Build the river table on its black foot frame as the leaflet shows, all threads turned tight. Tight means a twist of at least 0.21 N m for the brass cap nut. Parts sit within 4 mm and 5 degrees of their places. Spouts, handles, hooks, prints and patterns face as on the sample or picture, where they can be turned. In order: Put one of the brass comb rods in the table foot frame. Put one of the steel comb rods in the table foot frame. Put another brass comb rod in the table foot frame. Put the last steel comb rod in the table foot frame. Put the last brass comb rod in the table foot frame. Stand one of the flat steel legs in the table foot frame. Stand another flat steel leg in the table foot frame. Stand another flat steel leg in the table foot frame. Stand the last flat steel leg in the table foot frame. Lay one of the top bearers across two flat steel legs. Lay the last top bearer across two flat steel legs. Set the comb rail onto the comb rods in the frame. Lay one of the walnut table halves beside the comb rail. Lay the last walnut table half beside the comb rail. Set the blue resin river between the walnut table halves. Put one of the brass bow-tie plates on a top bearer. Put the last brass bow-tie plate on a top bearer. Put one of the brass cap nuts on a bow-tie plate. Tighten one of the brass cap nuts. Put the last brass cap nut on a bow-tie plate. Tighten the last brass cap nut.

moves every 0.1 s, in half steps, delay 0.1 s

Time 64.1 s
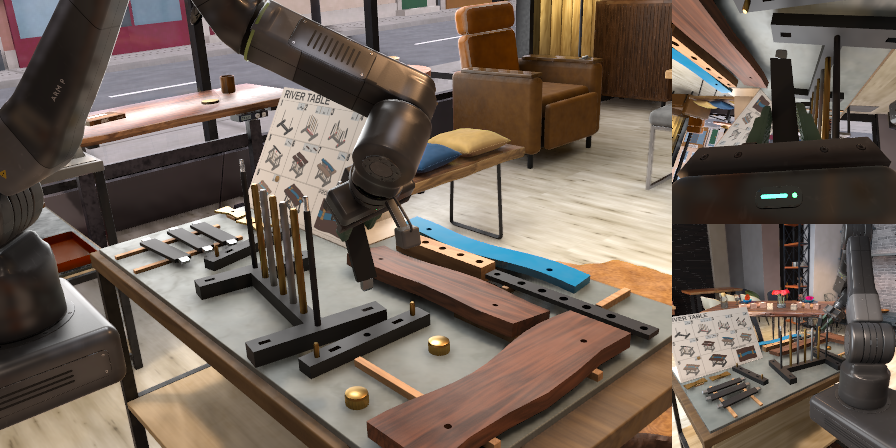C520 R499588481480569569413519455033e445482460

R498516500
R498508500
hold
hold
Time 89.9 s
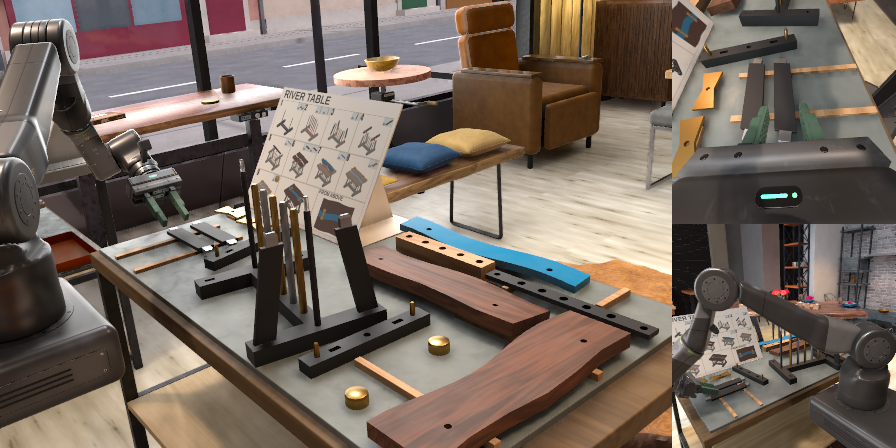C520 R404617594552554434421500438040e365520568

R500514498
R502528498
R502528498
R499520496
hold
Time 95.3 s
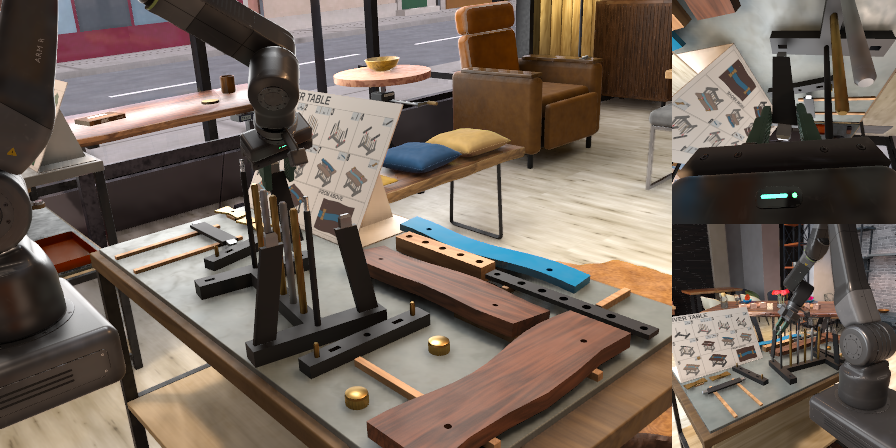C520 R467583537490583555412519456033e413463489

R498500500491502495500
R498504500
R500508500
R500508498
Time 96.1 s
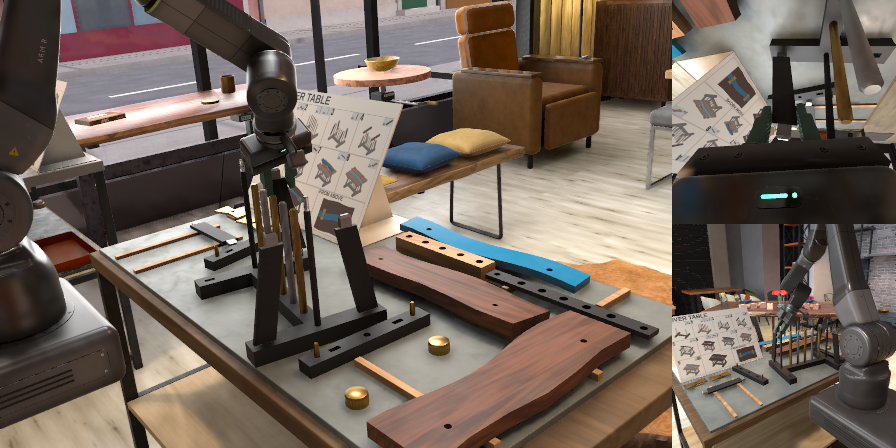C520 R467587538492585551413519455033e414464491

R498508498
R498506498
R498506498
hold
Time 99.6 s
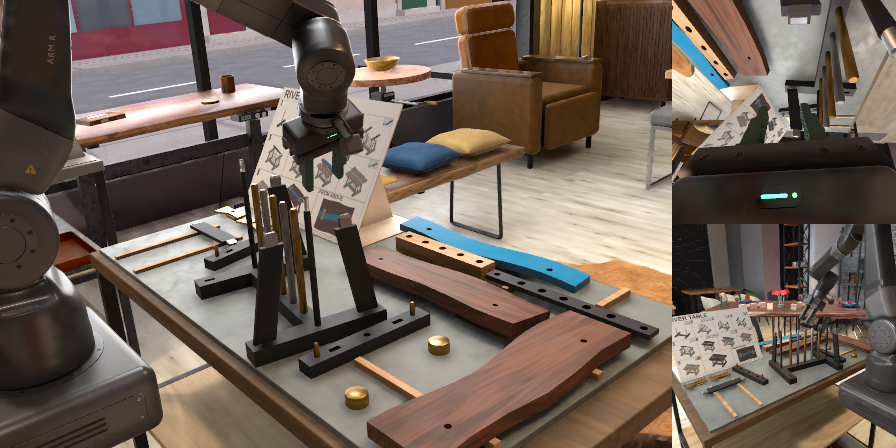C520 R489574502492585552413519455043e427460455

hold
hold
hold
hold
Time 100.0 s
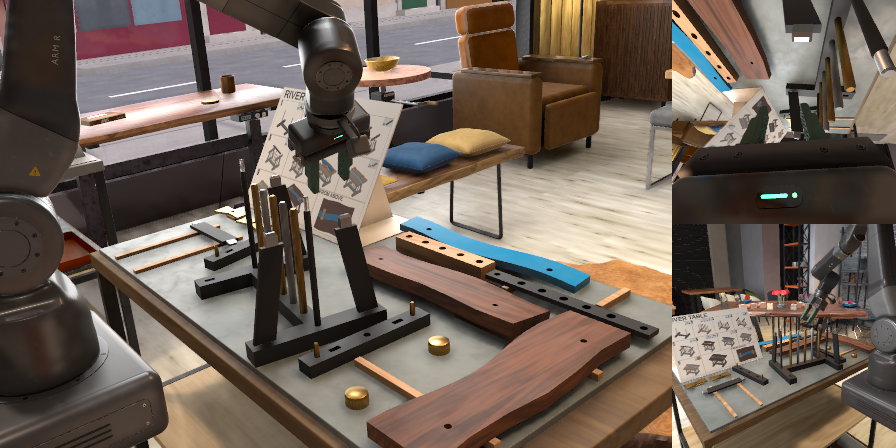C520 R490574501492586551413519455043e428460453

hold
hold
hold
R491488509500500500503
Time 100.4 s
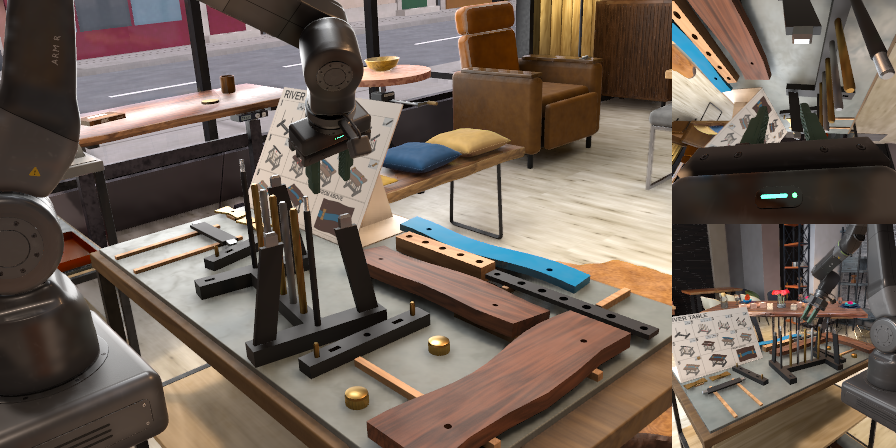C520 R490574501492585551413519455043e428460453

R481478523500502502500
R464476544499510506500
R451480562498518514500
R441486576498532525500
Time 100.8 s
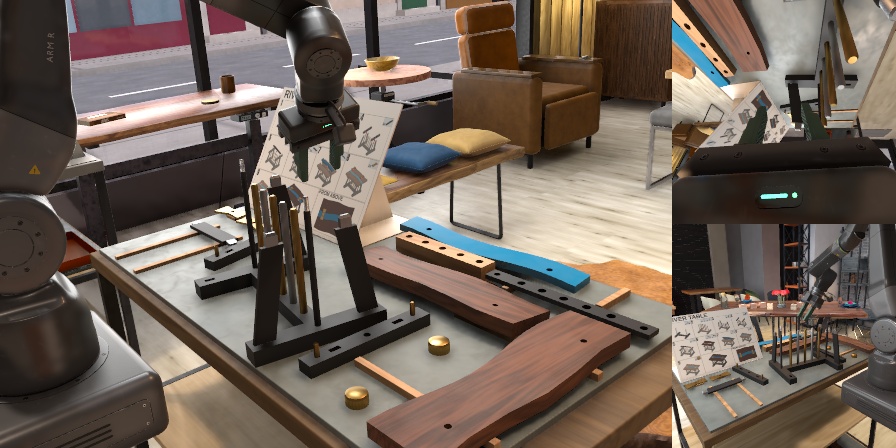C520 R484569510491585551409513461046e423459454

R436490585497544535500
R433490588495556545500
R433492588492564552500
R433496588491568556500
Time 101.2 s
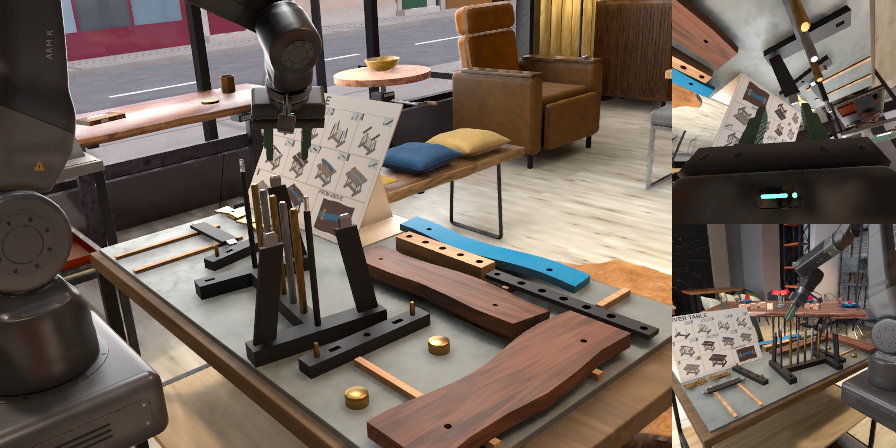C520 R469568529485584552402481501046e418458459

R433496589489568556500
R433498589487568557500
R433500588485568557500
R432506586483566557500
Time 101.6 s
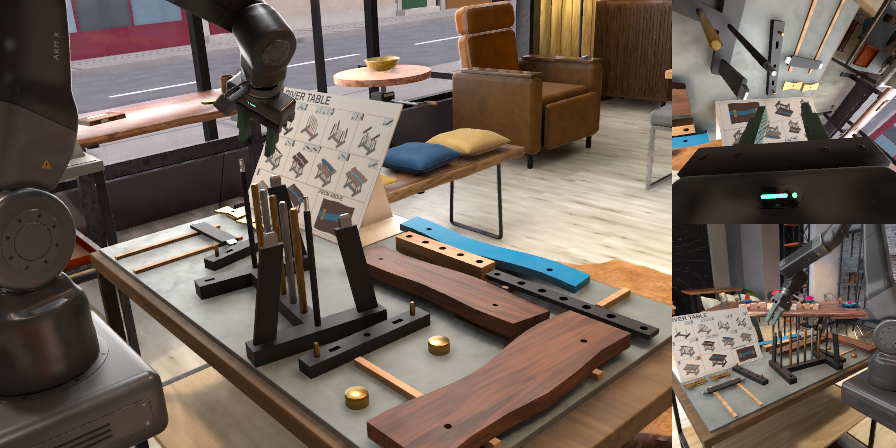C520 R457568547478582553426450545046e417460464

R435512587483566557500
R436520585481566558500
R438530583479564558500
R441544578477564558500
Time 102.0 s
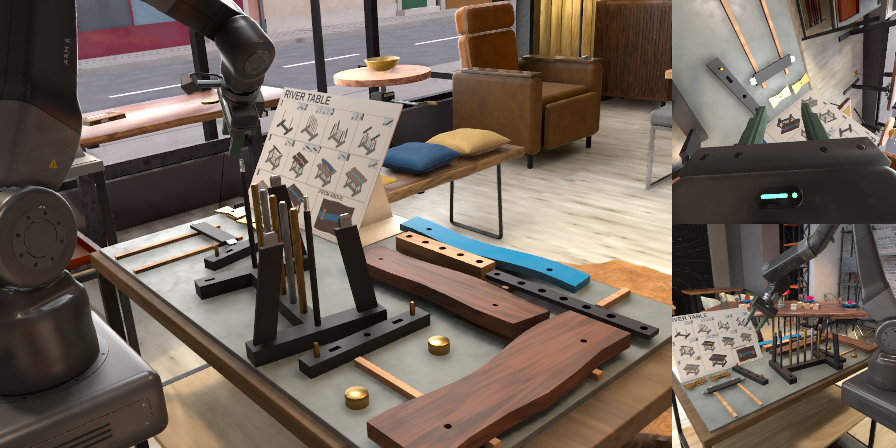C520 R440572569469578555491440580046e417465479

R444556571475564559500
R451570562474562557500
R460580555473560557500
R468590543472556555500
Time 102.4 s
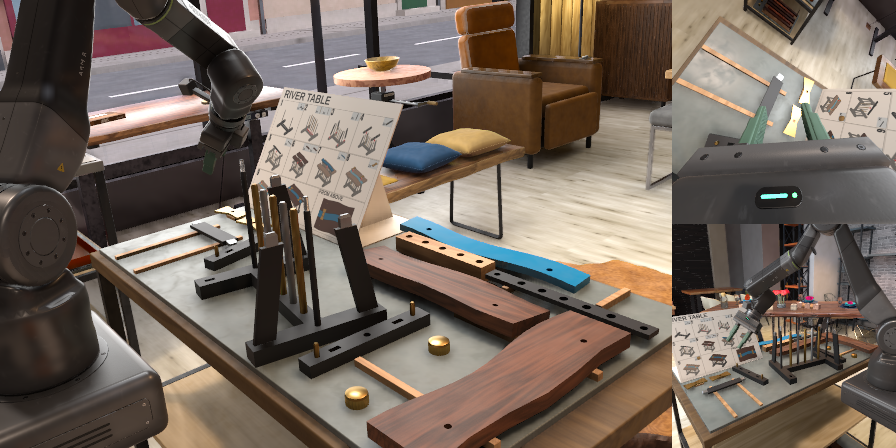C520 R429587583462574555551467580046e419474496

R476598530475548548500
R485596519481536535500
R491588509488526524500
R494570503494514513500
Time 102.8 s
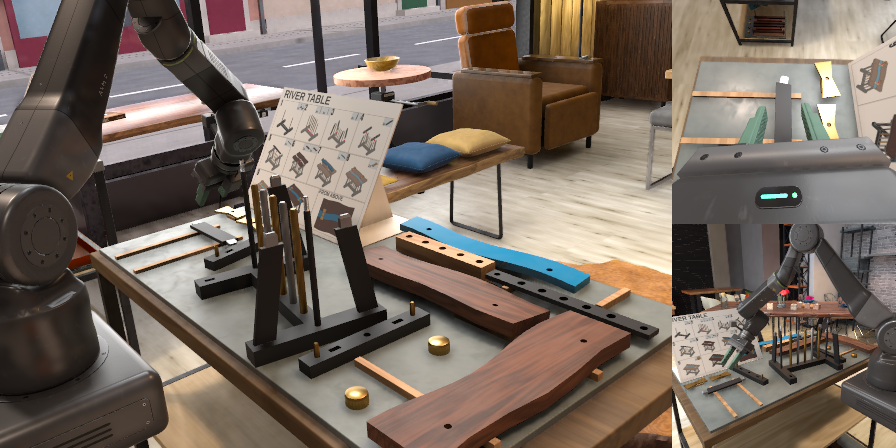C520 R425606589457571555576495565046e423485508

R498554500497506505500
R500534498
R500518498
R501508496
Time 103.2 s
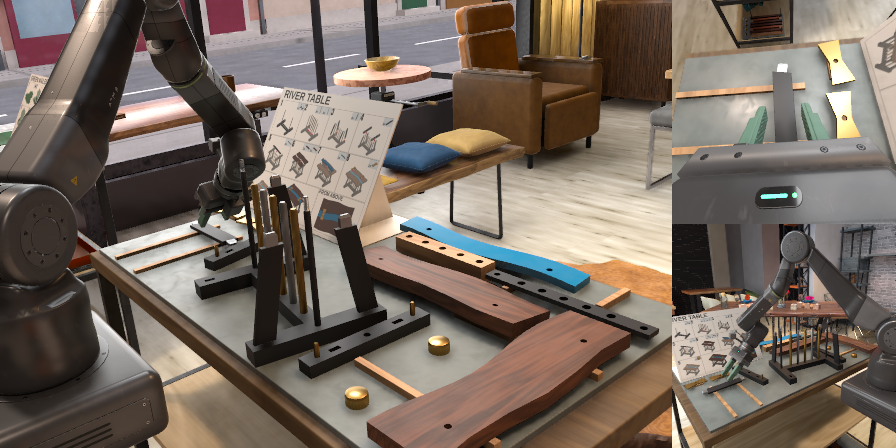C520 R425617589457571556579500561046e426493514

hold
hold
R500496498
R500500498
R499512496500500502500
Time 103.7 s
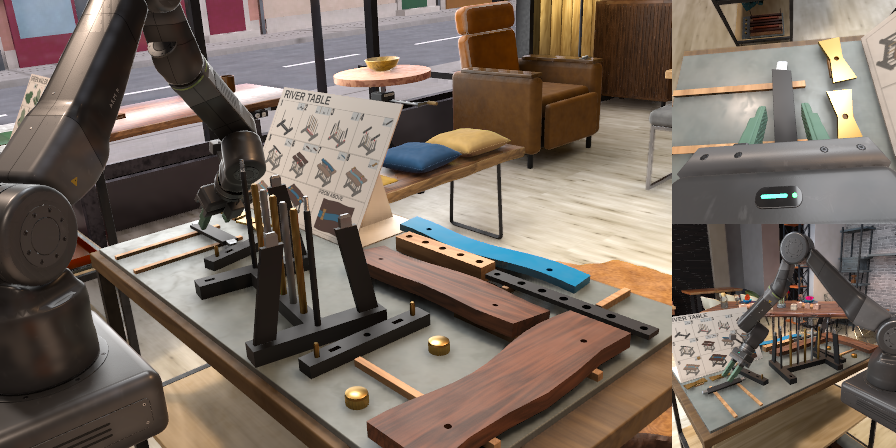C520 R425618589457571556579500561046e427494515

R501522496
R501524496
R500518498
R500508498
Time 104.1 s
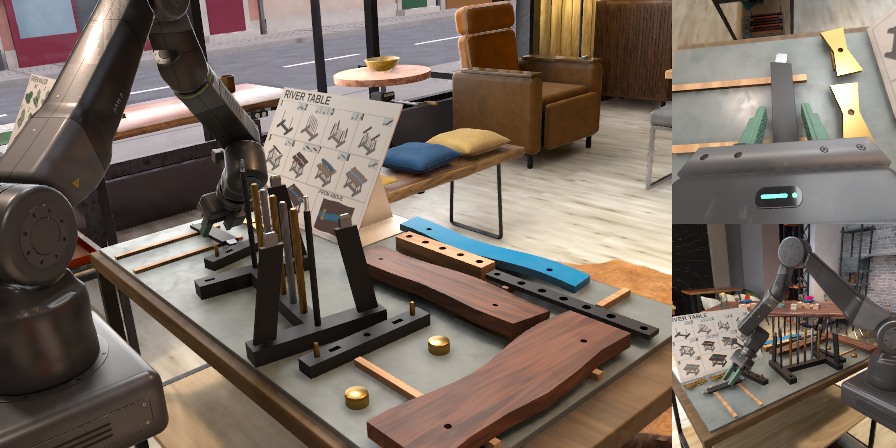C520 R425623589456571556579500561046e428498517

hold
hold
R498498498502500500460
R498498498502500500460
R500498498500500500460
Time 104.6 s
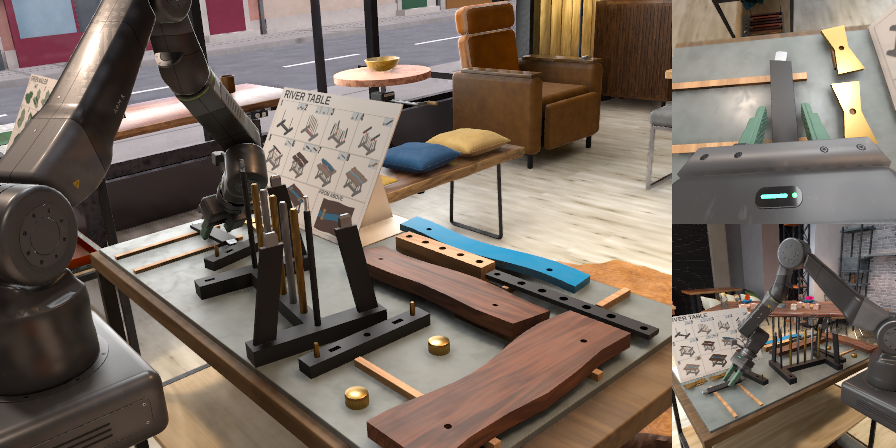C520 R425623589457570556579500561046e429498518

hold
R500498498500500500462
hold
hold
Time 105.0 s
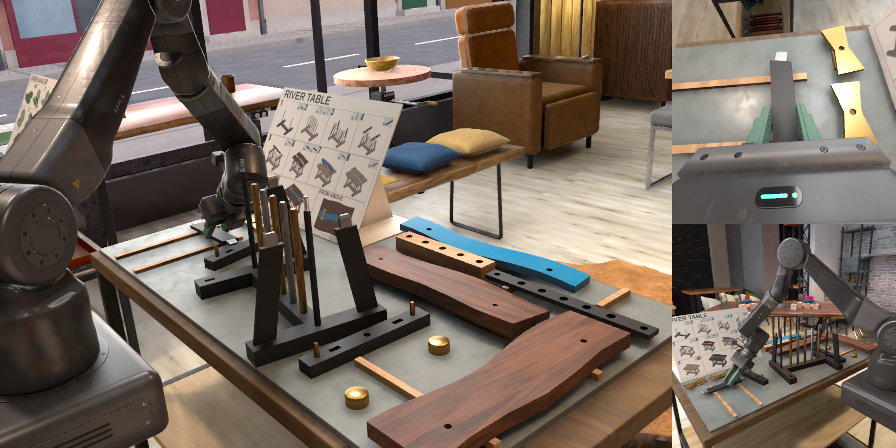C520 R425623589456571556579500561033e429498518

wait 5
R501498496
hold
hold
hold
R499480496
R501462494498500498500
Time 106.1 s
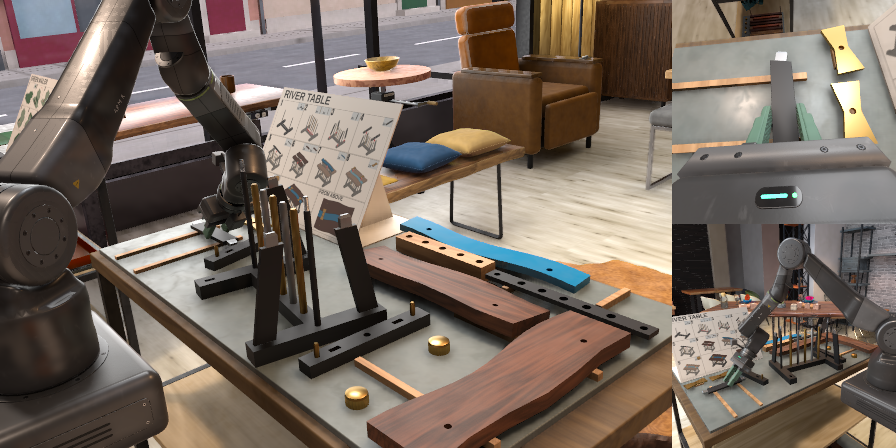C520 R425622589457571556579500561033e428497517

R503442481491500495500
R505432465479498493500
R507432442461498486500
R510440423444498478500
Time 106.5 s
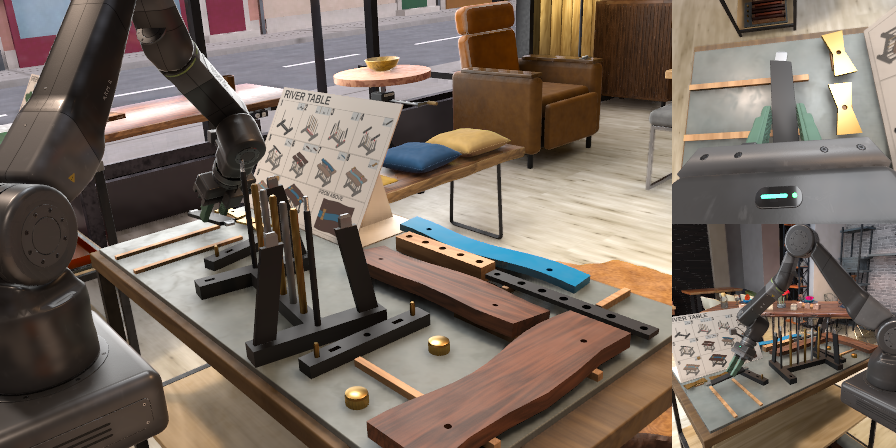C520 R426609581461582542579506562033e421485509

R514444411433498472500
R519446402430498466500
R522448395430498464500
R523448391429498463500
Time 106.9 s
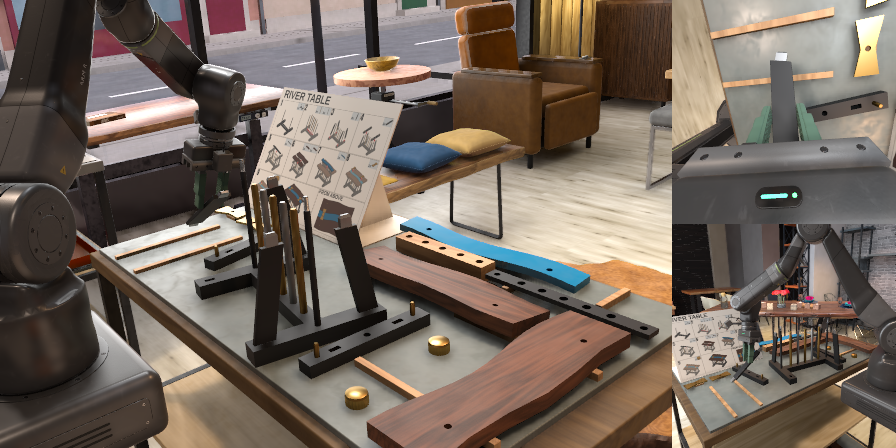C520 R429599563479598500580517557033e412478503

R523450391429498461500
R521452391431498460500
R519462400440498465500
R516474408451498469500
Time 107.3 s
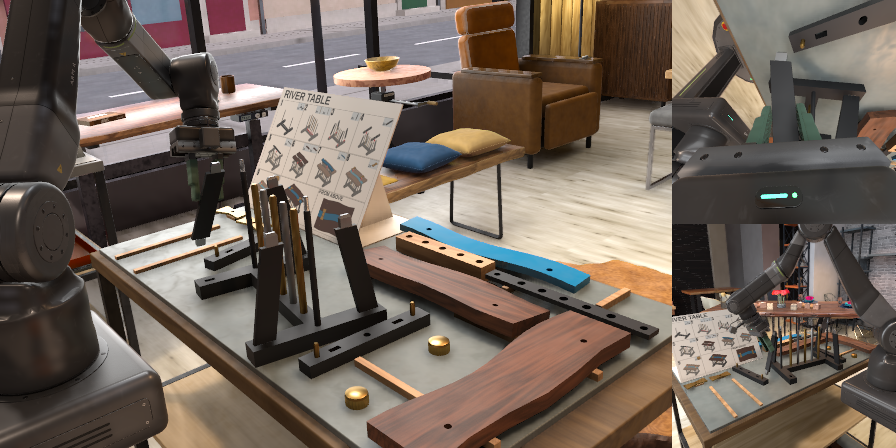C520 R435589538509584447586521547033e405478504

R512494423464498477500
R509512442475498486500
R507522465487500492500
R501524484493500497500
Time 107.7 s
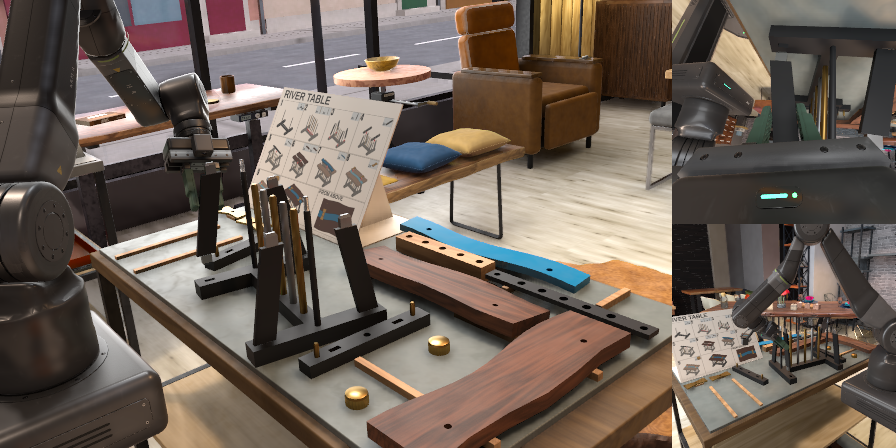C520 R437591525519570432588519544033e403481508

R499518494
R500510498
R500504498
hold
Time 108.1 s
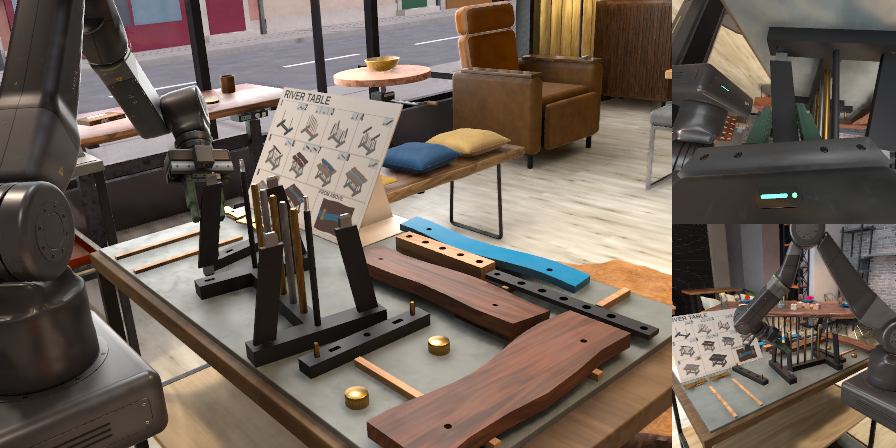C520 R437594525520570431588519544033e404483510

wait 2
R499498496
R499502496
R499506496
R500508498
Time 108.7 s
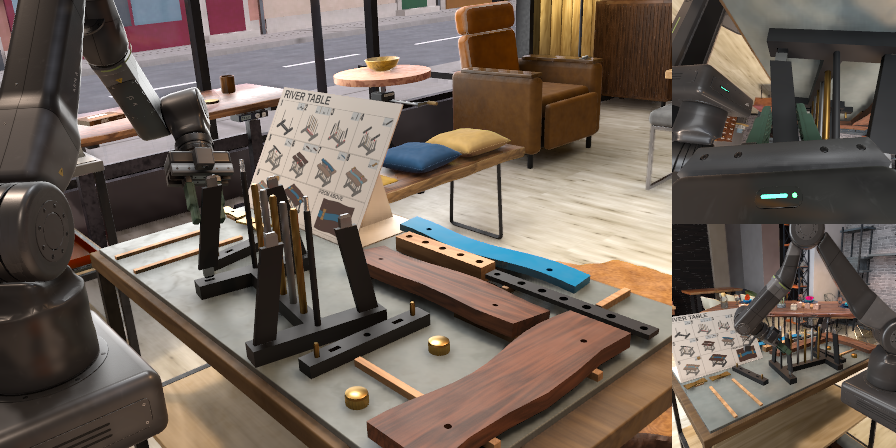C520 R437595525520570431588519544033e404483511

R500508498
R500508498
R500508498
R500508498
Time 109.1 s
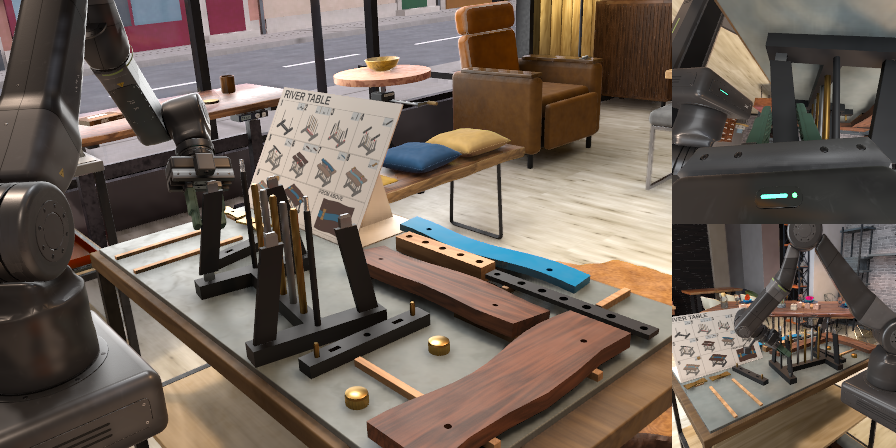C520 R437597525520570431588519544033e404485512

R500508498
R499508496
R499508496
R500506498
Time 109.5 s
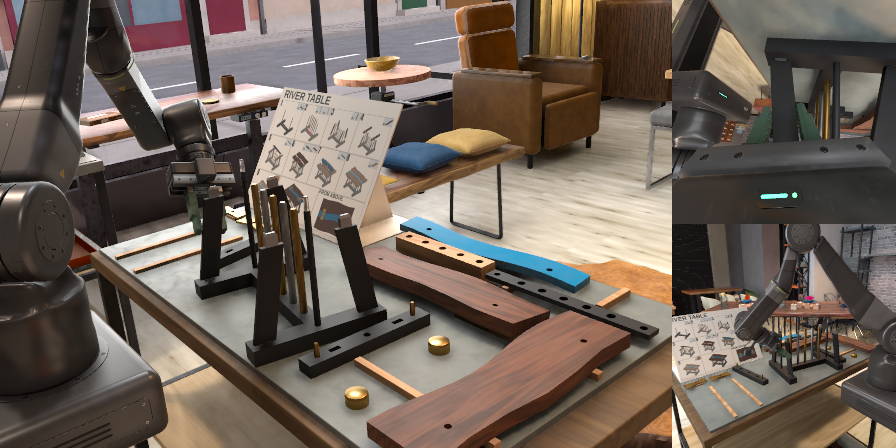C520 R437600525520570431588519544033e404486513

hold
hold
R499500496502500500510
hold
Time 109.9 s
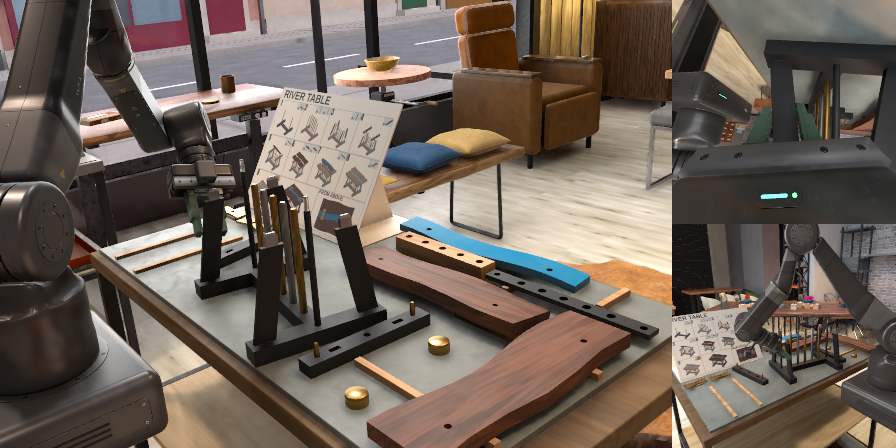C520 R437600525520569431588519544033e404486514

R500500498
hold
hold
hold
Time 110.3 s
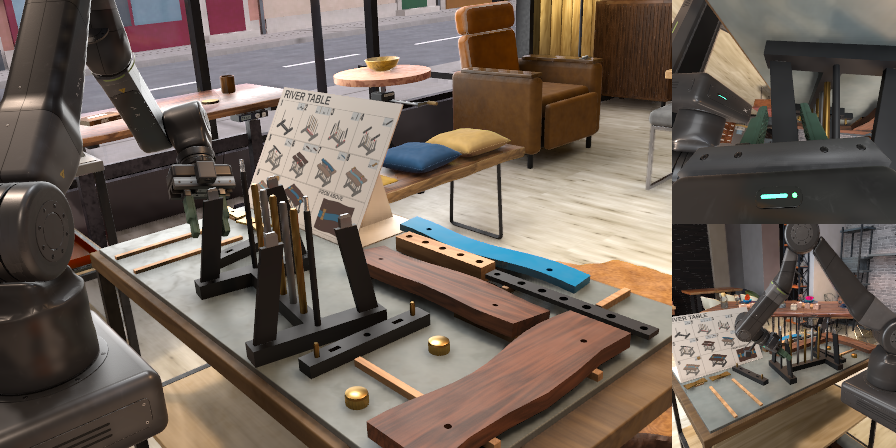C520 R437601525520570431588519544043e404486514

R495486509
R493474521
R491460530500498502500
R491452532501496504505
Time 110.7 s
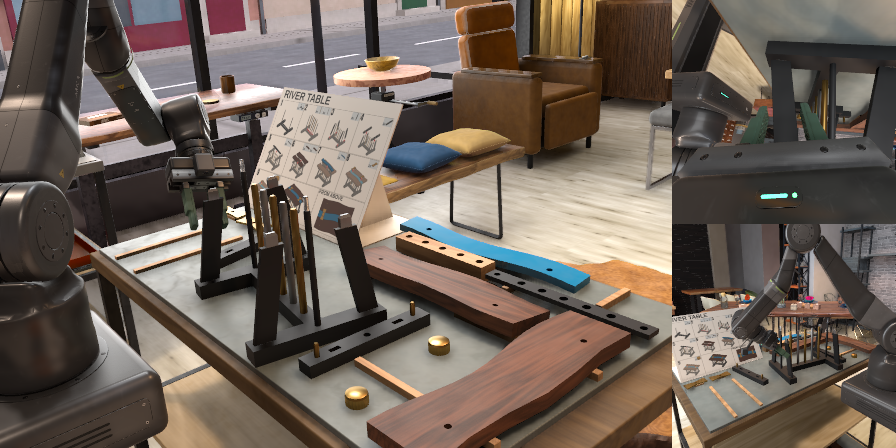C520 R436595529520570431587520545043e403485513

R496460529504490510500
R504476526507482519500
R511498529509470531500
R514516538512458541500
